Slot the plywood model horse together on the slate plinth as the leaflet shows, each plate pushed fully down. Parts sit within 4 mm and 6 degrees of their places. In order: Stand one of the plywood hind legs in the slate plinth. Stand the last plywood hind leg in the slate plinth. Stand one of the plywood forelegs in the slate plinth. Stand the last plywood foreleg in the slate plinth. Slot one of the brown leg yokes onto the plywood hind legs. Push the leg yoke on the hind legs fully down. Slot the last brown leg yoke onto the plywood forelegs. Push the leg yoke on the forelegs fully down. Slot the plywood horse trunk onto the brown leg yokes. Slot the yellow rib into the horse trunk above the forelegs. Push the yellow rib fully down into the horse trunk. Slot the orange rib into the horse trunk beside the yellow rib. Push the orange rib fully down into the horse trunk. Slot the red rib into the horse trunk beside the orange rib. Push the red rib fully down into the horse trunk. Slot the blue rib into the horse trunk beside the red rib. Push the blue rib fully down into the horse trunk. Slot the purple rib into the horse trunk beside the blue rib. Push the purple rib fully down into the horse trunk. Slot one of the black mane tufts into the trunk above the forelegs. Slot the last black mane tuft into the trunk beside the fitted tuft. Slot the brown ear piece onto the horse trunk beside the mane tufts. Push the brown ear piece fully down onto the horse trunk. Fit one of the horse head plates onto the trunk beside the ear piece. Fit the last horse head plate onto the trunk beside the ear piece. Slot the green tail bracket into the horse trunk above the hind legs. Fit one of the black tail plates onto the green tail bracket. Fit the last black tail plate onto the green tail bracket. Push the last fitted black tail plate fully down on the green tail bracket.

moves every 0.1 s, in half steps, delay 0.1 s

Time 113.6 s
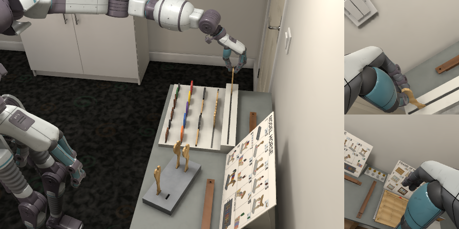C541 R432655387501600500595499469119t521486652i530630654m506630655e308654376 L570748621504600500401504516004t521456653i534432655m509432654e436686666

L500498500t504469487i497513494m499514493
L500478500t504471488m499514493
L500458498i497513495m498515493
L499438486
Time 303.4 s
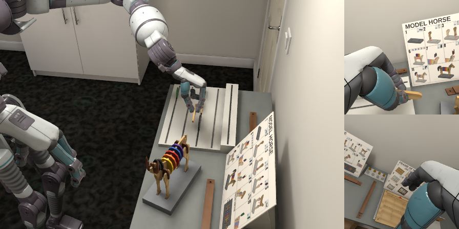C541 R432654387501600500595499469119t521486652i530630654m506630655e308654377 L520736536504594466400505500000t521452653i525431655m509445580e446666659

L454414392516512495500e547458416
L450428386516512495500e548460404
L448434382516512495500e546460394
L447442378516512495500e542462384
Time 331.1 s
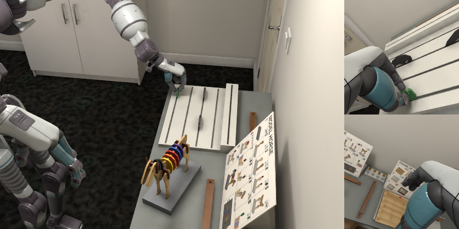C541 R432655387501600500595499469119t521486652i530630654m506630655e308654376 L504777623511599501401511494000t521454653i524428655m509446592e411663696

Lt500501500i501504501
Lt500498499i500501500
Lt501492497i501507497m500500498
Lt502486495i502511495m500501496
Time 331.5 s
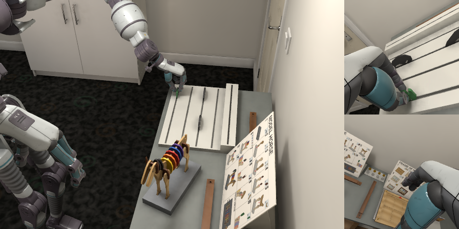C541 R432655387501600500595499469119t521486652i530630654m506630655e308654376 L504777623511599501401511494000t521454653i524430655m509446592e411663696

L500496500t501485495i502512495
L500476500t501487496m500500496e496486504
L500452496500502500500m500500496
L501428476500510500500t502488496m500500496
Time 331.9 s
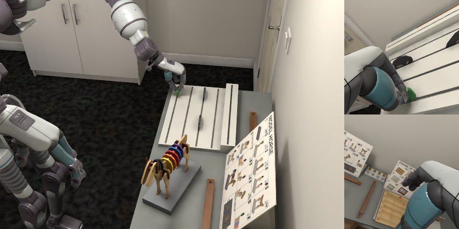C541 R432655387501600500595499469119t521486652i530630654m506630655e308654376 L504775623511599501401511494000t521451652i524430654m509446587e410662697

L502418450500518500500m500500496
L505416422500532500500
L506424404500542502500m500500496
L508432398500550502500e527480483
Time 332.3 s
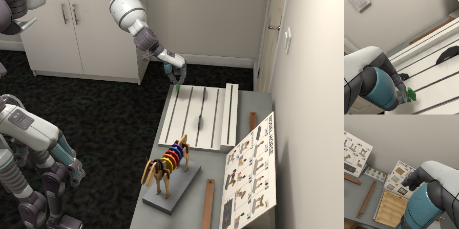C541 R432655387501600500595499469119t521486652i530630654m506630655e308654377 L504758611511599500401511510000t521451653i524430654m509446583e409659698

L508442402500550502500e533478479
L509450406500550500500m500499498
L507456408498550500500
L507458410498552500500
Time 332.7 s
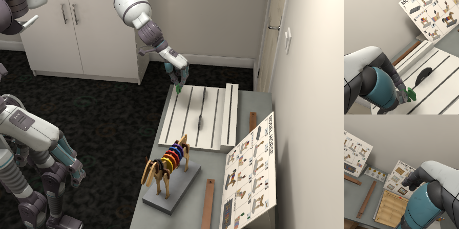C541 R432655387500600500595500469119t521486652i530630654m506630655e308654377 L506747591510599497411510544000t521451653i524430654m509446580e415655694

L507458412498552502500
L507462414500552502500e552468456
L507462414498550502500e556466450
L509464414498550502500
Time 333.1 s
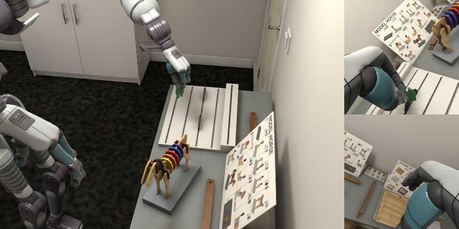C541 R432655387500600500595499469119t521486652i530630654m506630655e308654377 L507739573508600494432509573000t521451653i524430654m509445579e424650687

L507466414498550502500
L509464410500550500500
L507466410500550500500
L507466408500552502500
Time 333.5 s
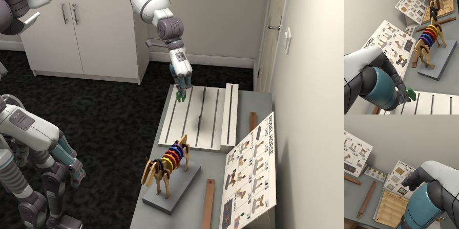C541 R432655387500600500595499469119t521486652i530630654m506630655e308654376 L508731555505600492461509592000t521451653i524430654m509445579e435647676

L507468406498552502500e557516420
L508466400498550502500e561514408
L508466394500550500500e560516396
L508472384500550500500e562518380
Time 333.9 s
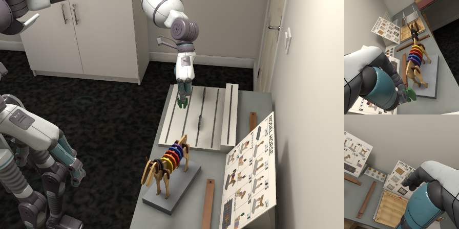C541 R432654387501600500595499469119t521486652i530630654m506630655e308654377 L510724536501600491495510599000t521451653i524430654m509445579e447649660

L509474376500548500500e559516366
L509494378500536502500e551518368
L508520394500524500500e538524385
L506540434500512500500e519526427
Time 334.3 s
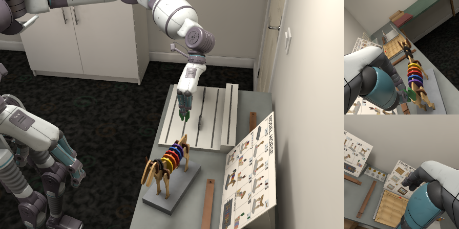C541 R432655387500600500595500469119t521486652i530630654m506630655e308654377 L511722512497600491525510596000t521451653i524430654m509445579e459653634

L503542474
L500530500
hold
hold
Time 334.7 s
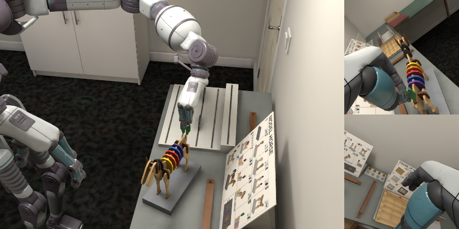C541 R432655387500600500595500469119t521486652i530630654m506630655e308654376 L512729506497600491528509595000t521451653i524430654m509445579e461658624

hold
hold
hold
L500502502
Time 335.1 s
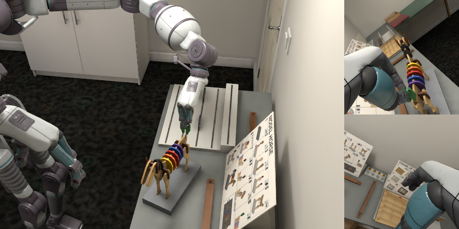C541 R432655387501600500595499469119t521486652i530630654m506630655e308654377 L512729505497600491528509595000t521451653i524430654m509445579e461658624

L498506504500502500500
L498510506500506502500
L500512504
L500514500
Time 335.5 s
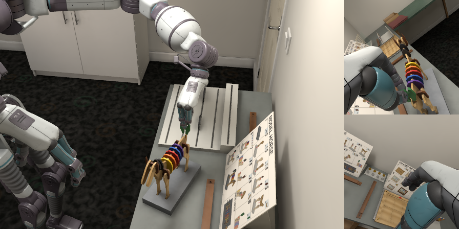C541 R432655387501600500595499469119t521486652i530630654m506630655e308654377 L512730507496600491531510595000t521451653i524430654m509445579e461659624

L500514498
L500512500
L500512502
L500512500
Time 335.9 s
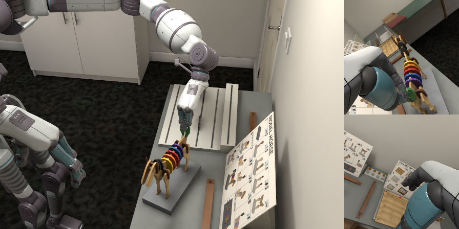C541 R432655387501600500595499469119t521486652i530630654m506630655e308654376 L512732506496600491531510595000t521451653i524430654m509445579e461661623

L500512500
L500512500
L500512500
L500512500
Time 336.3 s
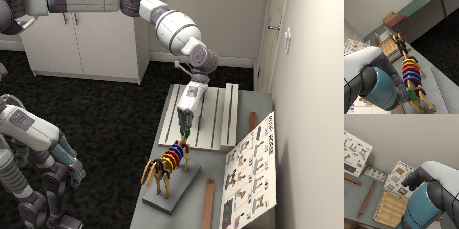C541 R432655387501600500595499469119t521486652i530630654m506630655e308654377 L512735506496600491531510595000t521451653i524430654m509445579e461662623

L500512500e500500498
L500514500e500500498
L500512500
L498512500
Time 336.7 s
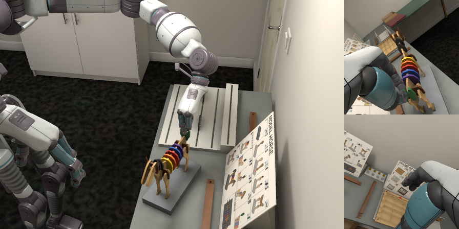C541 R432655387501600500595499469119t521486652i530630654m506630655e308654377 L512737506496600491531510595000t521451653i524430654m509445579e461663622

L500508500
L500506500
L500504500
L500504500
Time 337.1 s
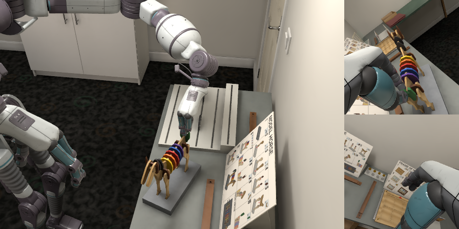C541 R432655387501600500595499469119t521486652i530630654m506630655e308654377 L512739506496600491531510595000t521451653i524430654m509445579e461664622

Lt503489496i502513495m500499499
L500502500
hold
hold
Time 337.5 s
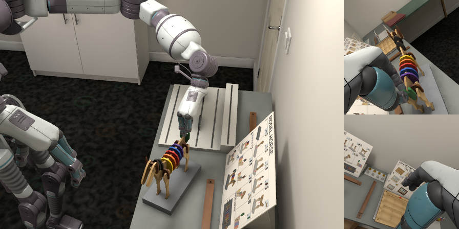C541 R432655387501600500595499469119t521486652i530630654m506630655e308654377 L511740506496600491531510595000t522452653i525431654m509444578e461664622

Li502511496
Lt501494498i501505498
Lt500501500i500499500
hold
Lt500501500
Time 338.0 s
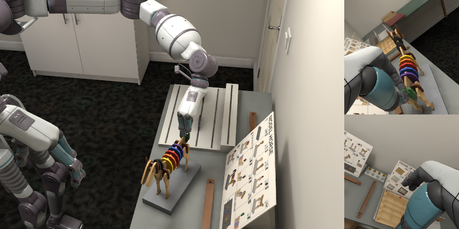C541 R432655387501600500595499469119t521486652i530630654m506630655e308654377 L511740506496600491531510595000t522453653i525429654m509444578e461664622

Lt500501500i500500499
Lt500501500i499499500
Lt500503500i499497500
hold
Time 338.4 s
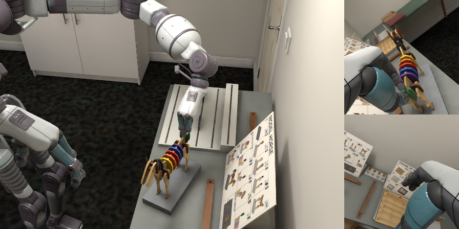C541 R432655387501600500595499469119t521486652i530630654m506630655e308654377 L512740506496600491531510595000t522454653i524428654m509444578e461664622

Lt500503500m500502503
Lt500503500i500498500m500501505
L500494500m500501510
L500484500i500499501
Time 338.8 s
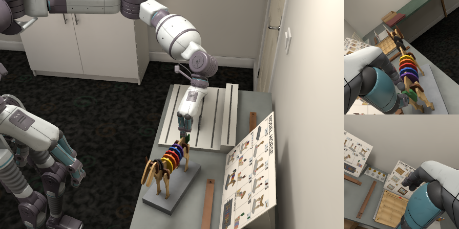C541 R432655387501600500595499469119t521486652i530630654m506630655e308654377 L511740506496600491531510595002t521458653i524425654m509446582e461664622

L502476504i500499501m500500504
L502476510t500501500m500500503
L505486518m500500503
L507496522
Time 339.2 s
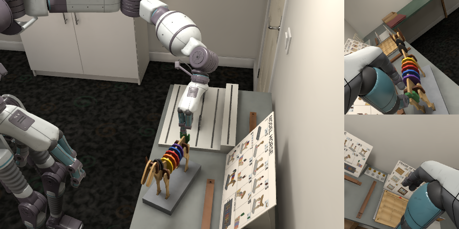C541 R432655387501600500595499469119t521486652i530630654m506630655e308654377 L512735508496600491531510595004t521459653i524424655m509446589e461663623

L507502518m500500503
hold
hold
hold
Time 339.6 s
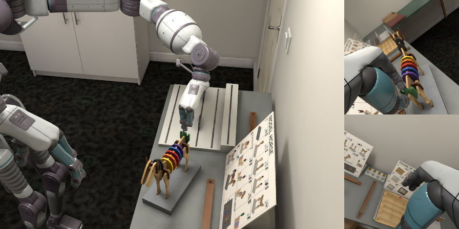C541 R432655387501600500595499469119t521486652i530630654m506630655e308654377 L513735511496600491531510595004t521460653i524424655m509446593e460663625

hold
hold
L500502500e500494500
L500504500e500494500
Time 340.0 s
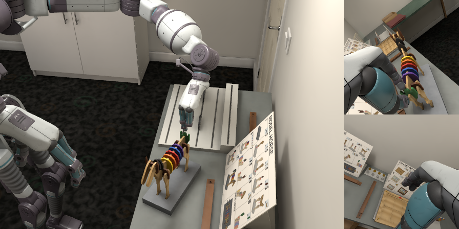C541 R432655387501600500595499469119t521486652i530630654m506630655e308654377 L513735510496600491531510595004t521460653i524424655m509446593e460663625

L500506500
L500510500
L500510500
hold
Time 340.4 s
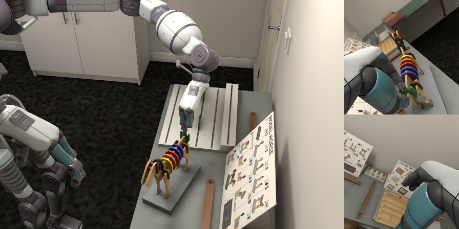C541 R432655387501600500595499469119t521486652i530630654m506630655e308654377 L513737510496600491531510595004t521460653i524424655m509446593e461662625

L500504500
L498504500
L498506500
L500500500
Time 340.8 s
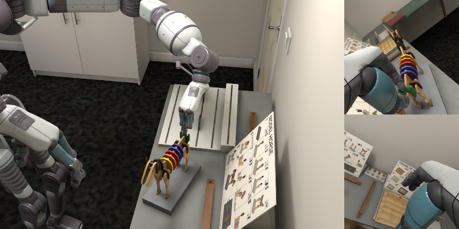C541 R432655387501600500595499469119t521486652i530630654m506630655e308654377 L513738510496600491531510595004t521460653i524424655m509446593e460663625

hold
Li499500500
hold
hold
hold
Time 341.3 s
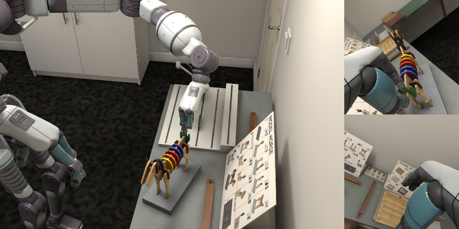C541 R432655387501600500595499469119t521486652i530630654m506630655e308654377 L513738510496600491531510595004t521460653i524424655m509446593e460663625

L504498500
L520484499500498500500
L542470498500492498500
L570472497502478494500
L588488499506462490500e505476482
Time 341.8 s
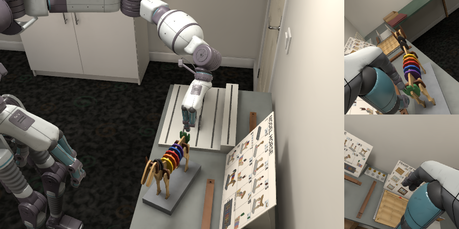C541 R432655387501600500595499469119t521486652i530630654m506630655e308654377 L517734510497600491529510595004t521460653i524424655m509446593e461662624

L594502503506452488500e506470488
L590504507505450486500
L581512513505450486500
L573512519505450484500
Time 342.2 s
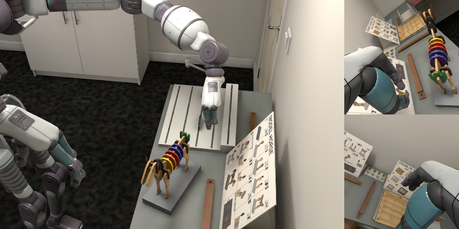C541 R432655387501600500595499469119t521486652i530630654m506630655e308654377 L535734511505600495500505600004t521460653i524424655m509446593e462657620

L565514526505450484500e502454502
L557520532505450486500e502444496
L543524538505452486500
L530526545505454486500
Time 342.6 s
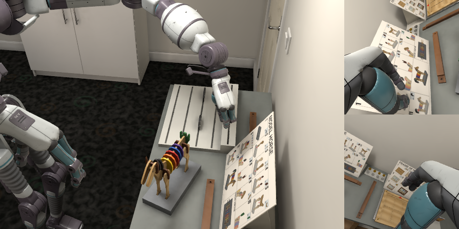C541 R432655387500600500595499469119t521486652i530630654m506630655e308654376 L549737516514599503466502594004t521460653i524424655m509446593e463650619

L516524547506458488500e496436494
L504524548506462490500e496460504
L496522544506464490500e495492520
L486528549506460490500e495520538
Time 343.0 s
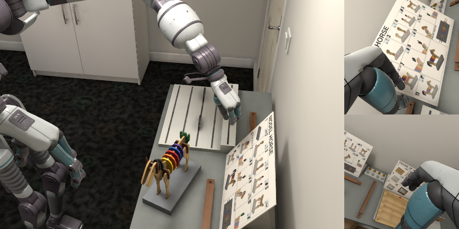C541 R432654387501600500595499469119t521486652i530630654m506630655e308654377 L554741526520597511440503580004t521460653i524424655m509446593e462639619

L482526553506456488500e494528542
L474528557507452486500e493528536
L466528557507450486500e493524526
L460526556507450486500e495522518
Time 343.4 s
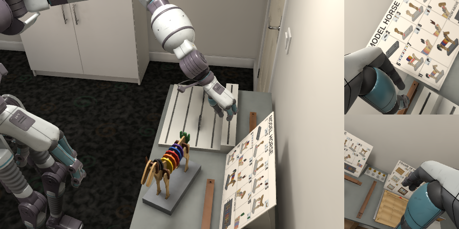C541 R432655387501600500595499469119t521486652i530630654m506630655e308654376 L550747537522595521420506559004t521460653i524424655m509446593e461643626

L454530556507450486500e498522510
L448532556507450486500e500524504
L444536560508450488500e500526500
L438540564508452490500e500526500
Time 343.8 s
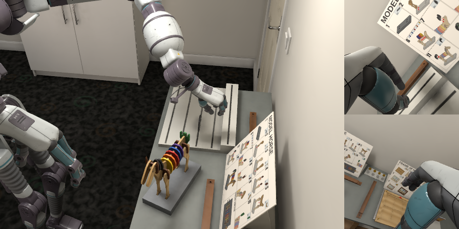C541 R432655387500600500595500469119t521486652i530630654m506630655e308654376 L541752548522592532405513529004t521460653i524424655m509446593e460648630

L434546566508456490500e500530502
L444552554508472494500e498532502
L463550535506488498500e498528502
L483532517
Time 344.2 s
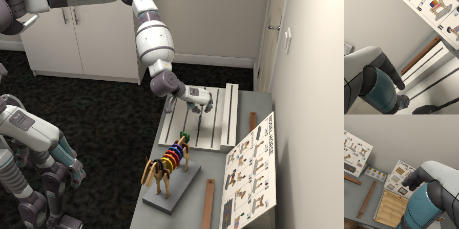C541 R432655387500600500595500469119t521486652i530630654m506630655e308654376 L529761561518590540402519502004t521460653i524424655m509446593e460654631

hold
hold
hold
hold
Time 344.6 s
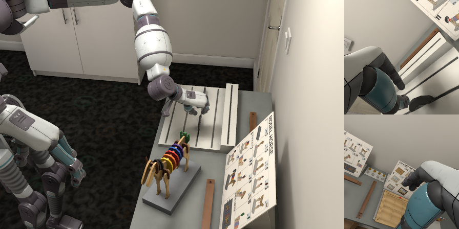C541 R432654387501600500595499469119t521486652i530630654m506630655e308654376 L527764563518589542402519501004t521460653i524424655m509446593e459656631

L500502500
L502508500
L504522502
L504538504500498500500
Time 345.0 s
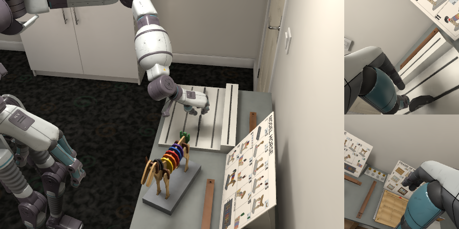C541 R432655387501600500595499469119t521486652i530630654m506630655e308654377 L527765563518589542402519501004t521460653i524424655m509446593e459656631

L504548504
L502548502e501526484
L500542500e501520484
L500528498e502514488
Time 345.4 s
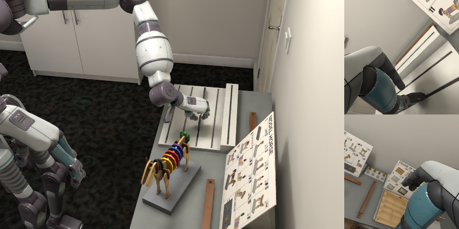C541 R432655387501600500595499469119t521486652i530630654m506630655e308654376 L528774564517589542402519500004t521460653i524424655m509446593e460662629

L498516500
hold
hold
hold
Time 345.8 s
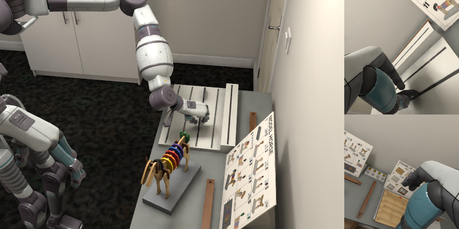C541 R432655387501600500595499469119t521486652i530630654m506630655e308654376 L528778564517589542402519500004t521460653i524424655m509446593e460664627

L500504500t500499501i501504500
L502504500t500497501i501506500
Lt500496500i501506500
Lt500494500i501506500
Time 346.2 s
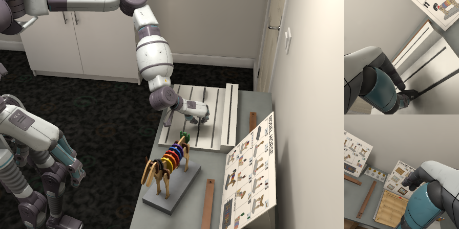C541 R432655387501600500595499469119t521486652i530630654m506630655e308654377 L528778564517589542402519500002t521459654i524427655m509446593e460664627

L500500500t500494500i501506500
Lt500495500
Lt501495498i501507497m500500499
Lt501489496i502513495m500500496
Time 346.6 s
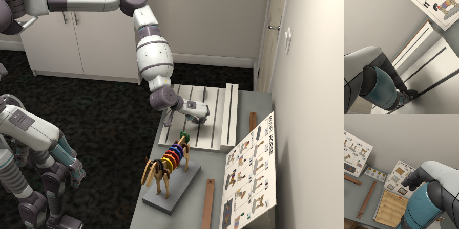C541 R432655387501600500595499469119t521486652i530630654m506630655e308654377 L528778564517589542402519500000t521454654i525432656m509446593e460664627

Lt502484494i503517493
Lt502484494m500500496
Lt502483494i502517493m500500496
Lm500500496
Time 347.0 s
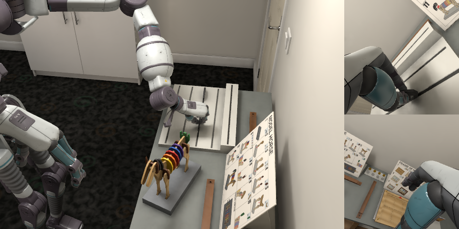C541 R432655387501600500595499469119t521486652i530630654m506630655e308654377 L528778564517589542402519500000t522453653i526433655m509446589e460664627

Lm500500496
hold
Li503517494m500500496
hold
